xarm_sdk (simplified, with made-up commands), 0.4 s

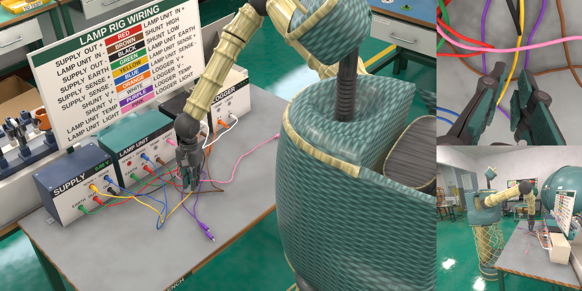R 629 -86 830, -2 11 -99, -98 -20 0, 17. Base. Camera -321 911 2064, 50 -61 -62, -81 -58 -8
arm.set_servo_cartesian([628.6, -85.8, 829.9, 180.0, 6.6, -78.4])
arm.set_gripper_position(131)
base.move(0.0, 0.0, 0.0)

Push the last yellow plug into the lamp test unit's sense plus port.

arm.set_servo_cartesian([627.0, -85.7, 808.4, 179.9, 5.7, -78.3])
arm.set_gripper_position(93)
